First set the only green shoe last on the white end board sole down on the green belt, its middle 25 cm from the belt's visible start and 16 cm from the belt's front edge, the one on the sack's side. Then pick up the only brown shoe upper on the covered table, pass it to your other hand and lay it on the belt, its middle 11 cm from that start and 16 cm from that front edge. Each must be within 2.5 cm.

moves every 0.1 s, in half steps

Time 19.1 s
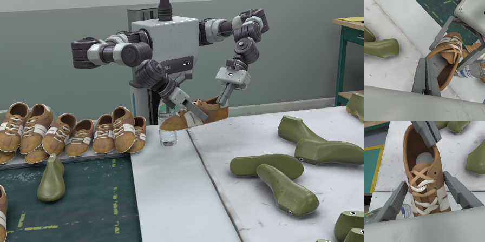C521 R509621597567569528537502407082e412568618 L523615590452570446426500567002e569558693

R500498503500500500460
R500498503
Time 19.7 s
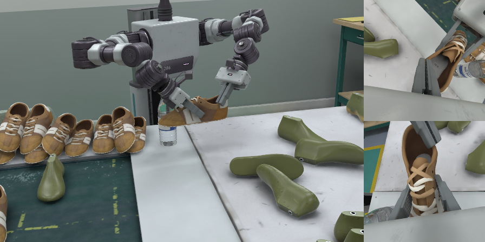C521 R509621597567569528537502407046e412568618 L523615590452569447426500567002e569558693

hold
hold
R500498503
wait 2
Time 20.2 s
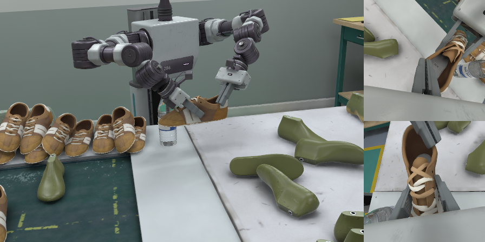C521 R510622597567569528537502407046e412569618 L523615590452569447426500567002e569558693

hold
L502498503500498500530
hold
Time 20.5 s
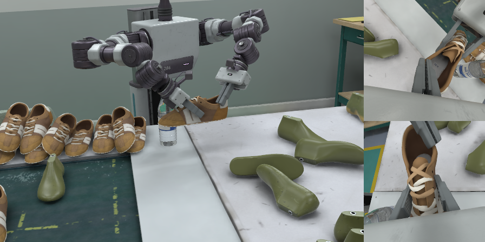C521 R510622597567569528537502407046e412569618 L523615590452569446426500567002e569558693

L501498504
hold
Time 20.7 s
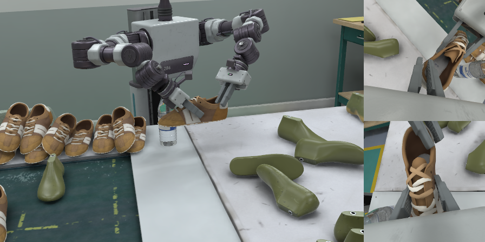C521 R509622597567569528537502407045e412569618 L523615590452569446425500566015e569558693

hold
hold
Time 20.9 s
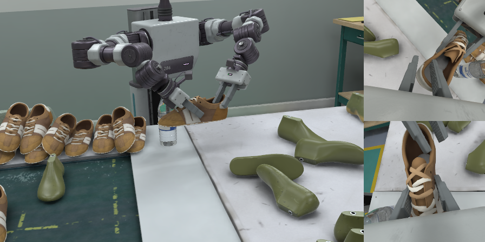C521 R509622597567569528537502407045e412569618 L523615590452569446425500566032e569558693

hold
hold
L502488506
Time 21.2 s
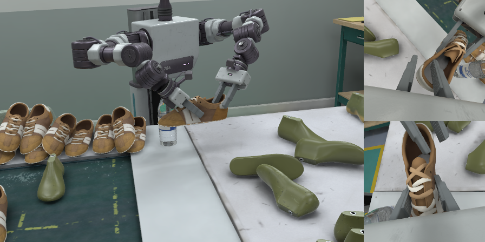C521 R509622597567569528537502407045e412569618 L523615590452570446425500566032e569558693

L505468511
L513444518
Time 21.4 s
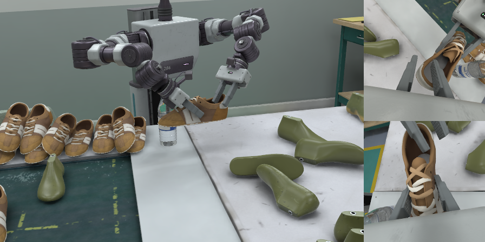C521 R509622597567569528537502407045e412569618 L523612591452570446425500566032e569557693

L522424528
R494496499498506501500 L533420540
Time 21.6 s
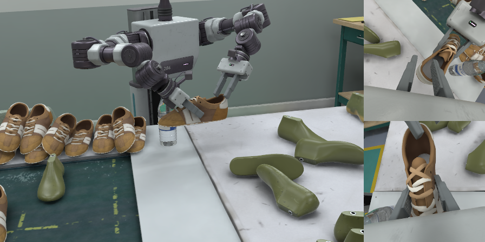C521 R509622597567569528537502407045e412569618 L525605593452569446425500566032e571552696

R485494486498514501500 L542430553
R472494471500522500500 L544448552500502500540
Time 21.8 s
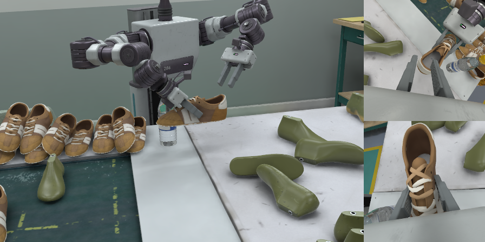C521 R508621595568570524532502405045e410569619 L530597598452569446425500566032e575548701

R462494460500530500500 L535464544500502500540
R454494452500534500500 L519480528500500500540
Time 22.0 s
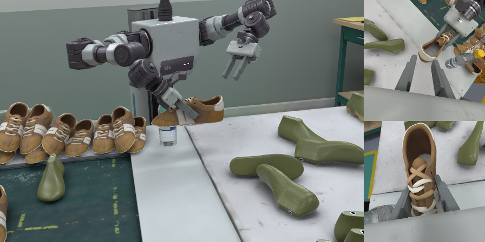C521 R504621591570570518523502403045e406570620 L534593602452569446426500567038e578545705

R449494448498538501500 L509490513500500500540
R447494449498538501500 L501498504500500500540
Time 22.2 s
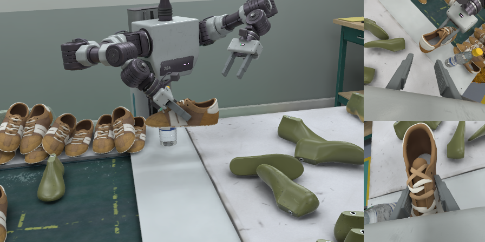C521 R499620585571570508510502400045e401571622 L535592604452569446425500567055e579545707

R447494449500540500500 L500500503500500500540
R447494452500538500500 L501498504500500500540
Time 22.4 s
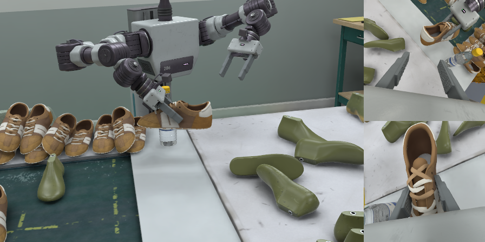C521 R493620580572570498495502400045e396571624 L535592604452569446425500567073e579545707

R445496453498538501500
R443498457498538501500 L501498504
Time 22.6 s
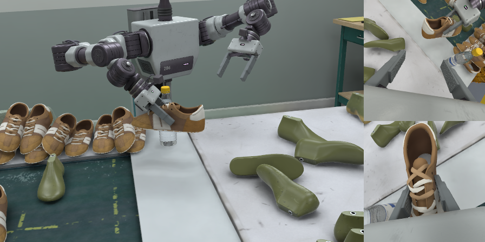C521 R487620574570570488482502402045e392572627 L535592604452569446425500567091e579545707

R441500458500540500500
R440502459500540500500
